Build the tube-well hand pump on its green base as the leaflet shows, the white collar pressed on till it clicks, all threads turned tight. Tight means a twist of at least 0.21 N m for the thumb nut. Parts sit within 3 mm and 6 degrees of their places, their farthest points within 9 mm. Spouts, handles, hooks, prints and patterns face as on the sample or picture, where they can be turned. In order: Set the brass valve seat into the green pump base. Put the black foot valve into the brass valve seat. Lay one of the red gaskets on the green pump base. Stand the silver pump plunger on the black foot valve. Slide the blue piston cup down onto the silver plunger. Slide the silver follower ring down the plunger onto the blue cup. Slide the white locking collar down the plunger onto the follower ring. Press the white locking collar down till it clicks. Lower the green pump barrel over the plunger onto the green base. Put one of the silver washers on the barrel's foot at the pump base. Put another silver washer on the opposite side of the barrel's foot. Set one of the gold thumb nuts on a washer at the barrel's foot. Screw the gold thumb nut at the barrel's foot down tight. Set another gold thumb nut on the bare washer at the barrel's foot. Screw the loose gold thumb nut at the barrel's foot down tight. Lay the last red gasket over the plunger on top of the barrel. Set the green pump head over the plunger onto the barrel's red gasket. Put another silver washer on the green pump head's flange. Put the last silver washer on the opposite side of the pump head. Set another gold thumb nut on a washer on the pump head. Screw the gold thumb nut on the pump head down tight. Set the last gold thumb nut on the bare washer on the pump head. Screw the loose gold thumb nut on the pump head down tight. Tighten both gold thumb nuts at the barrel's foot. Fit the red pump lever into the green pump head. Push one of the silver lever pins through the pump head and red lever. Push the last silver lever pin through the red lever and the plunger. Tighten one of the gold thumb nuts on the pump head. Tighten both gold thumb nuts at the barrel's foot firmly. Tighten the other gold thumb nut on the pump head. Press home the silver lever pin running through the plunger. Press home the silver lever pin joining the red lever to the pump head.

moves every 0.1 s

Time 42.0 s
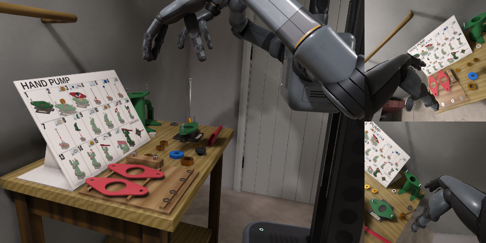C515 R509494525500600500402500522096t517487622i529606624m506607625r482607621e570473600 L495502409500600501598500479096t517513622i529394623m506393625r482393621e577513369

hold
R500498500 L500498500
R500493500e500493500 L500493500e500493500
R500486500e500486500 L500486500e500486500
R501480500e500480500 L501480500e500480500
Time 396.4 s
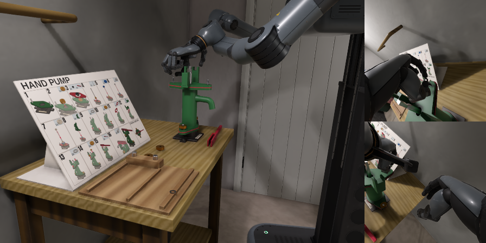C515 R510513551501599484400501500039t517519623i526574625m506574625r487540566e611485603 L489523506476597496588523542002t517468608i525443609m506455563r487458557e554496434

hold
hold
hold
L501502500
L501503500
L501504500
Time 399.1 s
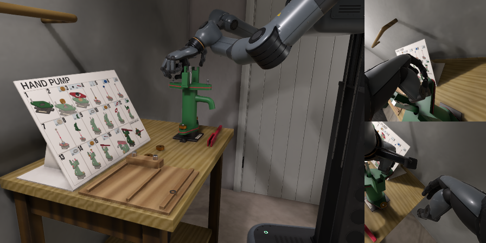C515 R510513551501599484400501500039t517519623i526574625m506574625r487540566e611485603 L489527505485599500589514543002t517468607i525443609m506455563r486457556e555496434

L499505499505501490500
L499505499505501492500
L499503500503500495500
L500501500
hold
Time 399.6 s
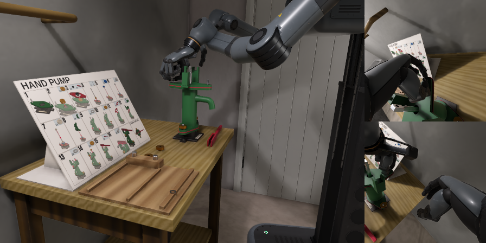C515 R510513551501599484400501500039t517519623i526574625m506574625r487540566e611485603 L489528506495600506590502543002t517468607i525443609m506455563r486457556e555496434

hold
Lt501497499i500503499
Lt500500501i500501500
Lt500501500i500499500
Lt500502500i500498500
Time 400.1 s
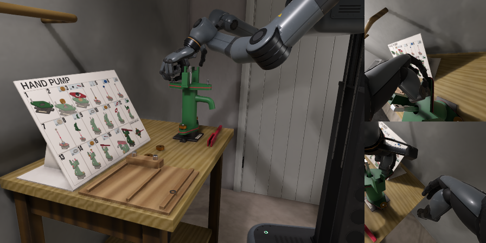C515 R510513551501599484400501500039t517519623i526574625m506574625r487540566e611485603 L489528506495600506590502543003t517468607i525443609m506455563r486457556e555496434

Lt500503500i500497500
Lt500507501i501491500m500501505r500502504
Lm500502507r500501505
Lt500503500m500501508r500500506
Lm500500506r500501506
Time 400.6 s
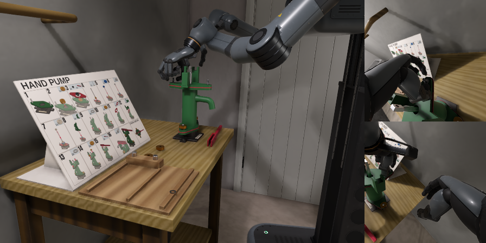C515 R510513551501599484400501500039t517519623i526574625m506574625r487540566e611485603 L489528506495600506590502543013t517474608i526434609m506457571r487458562e555496434

Lm500499505
Lr500502504
hold
L500498500
L500494500
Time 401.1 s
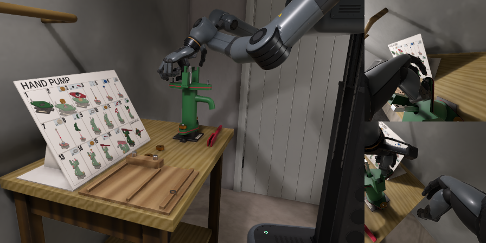C515 R510513551501599484400501500039t517519623i526574625m506574625r487540566e611485603 L489528506495600506590502543013t517474607i526434609m506456575r487460566e555496434

L500488500
L500482499
L500483499
L500491500
hold
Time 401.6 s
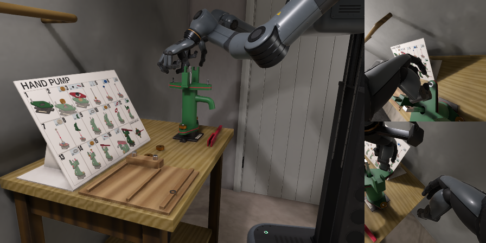C515 R510513551501599484400501500039t517519623i526574625m506574625r487540566e611485603 L489521505495600506590502543013t517474607i526434609m506456575r487460567e554495434

hold
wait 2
L495493485499495500500t500499500i500502499
L490487468499490499500t501496499i500504498m500500498r500499498
L489488454500487498500t500499500i500502499m500501500r500499500e500498481
L490493448500486498500t500497499i500503499m500500499r500500499e502499476
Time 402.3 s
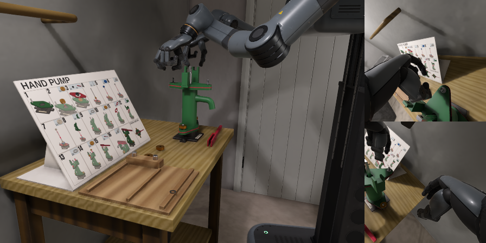C515 R510513551501599484400501500039t517519623i526574625m506574625r487540566e612485603 L486518494495600505585502553009t518472607i525436608m506456574r487459565e554495430

L491500444499485498500t500501501i500499501m500500501r500500501
L493505445499486499500
L496511446499487499500i500498501r500500501
L497515446499487499500e514504474
L498519446500488499500e515503474
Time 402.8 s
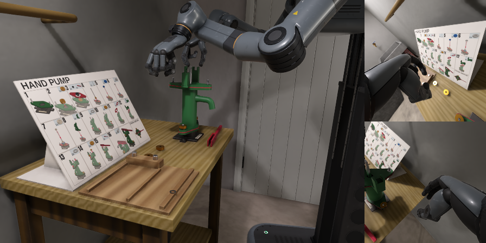C515 R510513551501599484400501500039t517519623i526574625m506574625r487540566e612485603 L482521465497600503568500573011t518472608i526435609m506456575r487460567e559497416

L499521448500489499500e517503476
L501524449499489498500e518504478
L502525450499490499500e518503479
L503527450499491499500e519502479
L504527452500491499500e519501481
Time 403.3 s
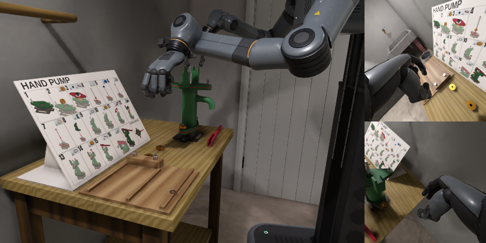C515 R510513551501599484400501500039t517519623i526574625m506574625r487540566e611485603 L482534437499600502553499585011t518473608i526435609m506456575r487460567e569498404

L505529453500492499500
L506531453499492499500
L507531454499493499500
L508532455500494500500
L509533455500495500500e516498486
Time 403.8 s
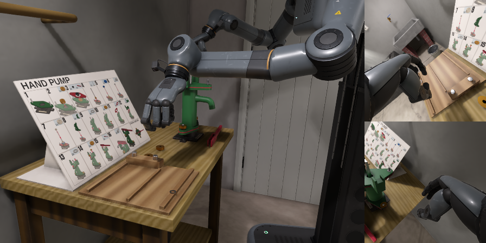C515 R510513551501599484400501500039t517519623i526574625m506574625r487540566e611485603 L486551412500600502541498591011t518473608i526435609m506456575r487460567e579499396

L510534457499495500500e514497488
L512535458499496500500
L514536460500497500500
L515533466500497500500
L515527473
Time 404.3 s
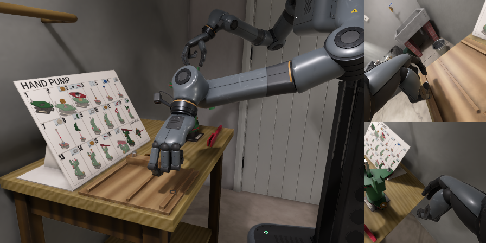C515 R510513551501599484400501500039t517519623i526574625m506574625r487540566e612485603 L492569390501600502534498594011t518473608i526435609m506456575r487460567e586498392

L510516485
hold
hold
hold
hold
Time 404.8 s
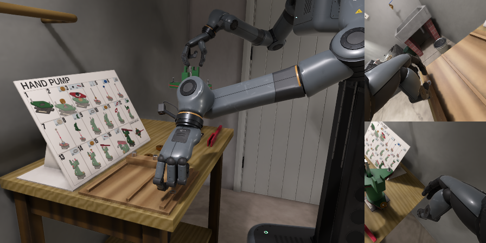C515 R510513551501599484400501500039t517519623i526574625m506574625r487540566e612485603 L495573386501600501534499594011t518473608i526435609m506456575r487460567e588499391

hold
L501505500
L501511501
L501512501
L500510500
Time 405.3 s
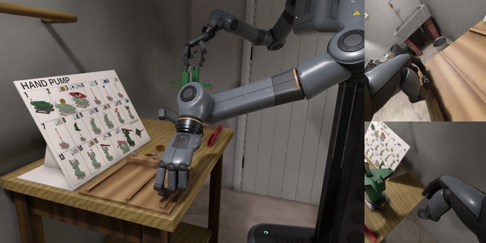C515 R510513551501599484400501500039t517519623i526574625m506574625r487540566e612485603 L495577387501600501533498594011t518473608i526435609m506456575r487460567e588500392

L500506500
hold
hold
Lt500495500i500505500
hold
Li500505500
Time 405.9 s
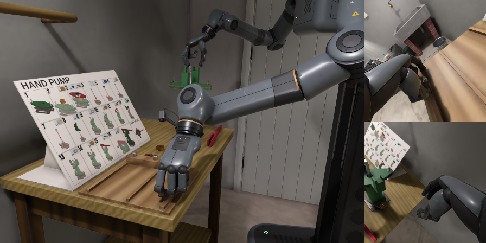C515 R510513551501599484400501500039t517519623i526574625m506574625r487540566e612485603 L495578387500600501534499594006t518469607i525439609m506456575r487460567e587500393

Li500505500
L501501500i500505500
Li500505500
Lt500502500i500501500
Lt500499499i500502498m500500499r500500499
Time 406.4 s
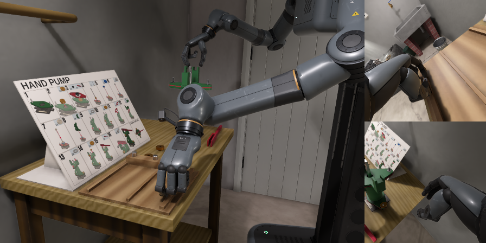C515 R510513551501599484400501500039t517519623i526574625m506574625r487540566e612485603 L495578387500600501534499594002t518468608i525443609m506456575r487460567e587500393

Lt501496498i500504497m500500497r500500497
hold
Lt500494498i499506498m500500497r500500497
Lm500500497r500500497
Lm500500497r500500497
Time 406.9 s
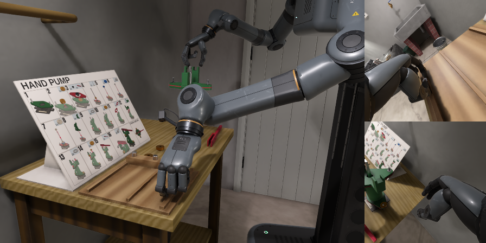C515 R510513551501599484400501500039t517519623i526574625m506574625r487540566e612485603 L495578387501600501534499594002t517468607i525443609m506456571r487460563e587500393

Lm500500497r500500497
hold
L501497501t502494498m500500497r500499497
L501489504
L501479513500501501500e504497494
